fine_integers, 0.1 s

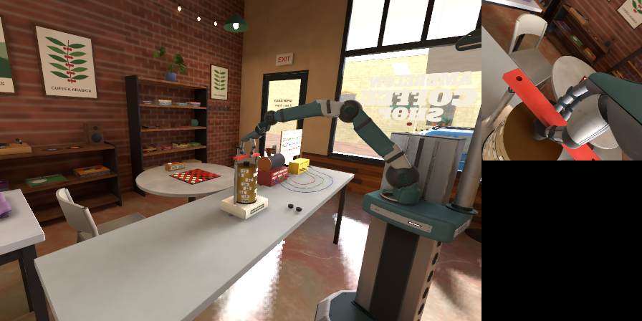R 442 -590 319, 4 -1 -100, 49 -87 2, 22, tips 16 26 124, 22 64 126, 3 61 125. Base. Camera 1090 364 550, -52 -82 -22, -85 53 4
44227,-58990,31910,30217,7964,518,2205,1555,2566,12418,2240,6419,12558,336,6123,12475,0,0,0

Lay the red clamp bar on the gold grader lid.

44416,-59506,31594,30234,7968,519,729,2033,5662,11214,2043,4390,11792,413,5074,12027,-6,0,1
